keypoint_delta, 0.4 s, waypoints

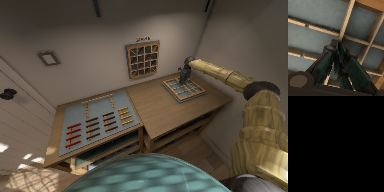R 390 597 805, -1 100 6, 92 -2 39, 5. Base. Camera 1458, 0 70 71, 100 0 0

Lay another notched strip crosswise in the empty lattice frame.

R499508502505500499496501495 B500500500
